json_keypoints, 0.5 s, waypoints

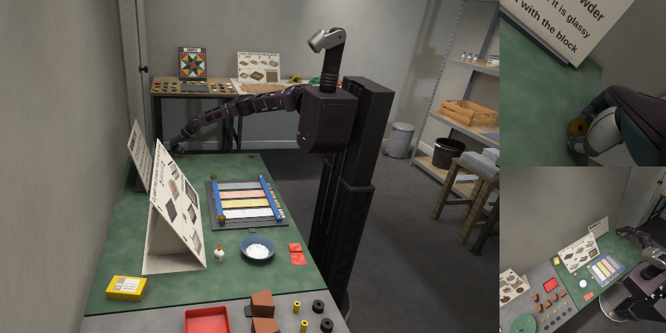R 598 -443 15, 0 0 -100, 99 -13 0, 13, tips 12 20 104, 13 55 105, 6 37 54, -8 34 49, -18 33 45. Base. Camera 589 1110 765, -21 -86 -46, -98 20 7
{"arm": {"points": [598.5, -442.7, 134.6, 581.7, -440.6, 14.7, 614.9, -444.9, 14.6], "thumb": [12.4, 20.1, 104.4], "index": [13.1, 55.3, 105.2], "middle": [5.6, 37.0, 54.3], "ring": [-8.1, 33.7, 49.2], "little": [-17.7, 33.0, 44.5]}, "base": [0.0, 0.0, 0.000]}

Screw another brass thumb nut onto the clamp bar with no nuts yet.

{"arm": {"points": [597.8, -443.0, 203.2, 587.6, -441.7, 83.2, 608.0, -444.3, 83.2], "thumb": [15.4, 39.1, 99.4], "index": [15.5, 39.1, 99.9], "middle": [5.6, 38.0, 53.0], "ring": [-8.1, 34.6, 48.0], "little": [-17.8, 34.5, 43.0]}, "base": [-0.1, 0.1, 0.000]}
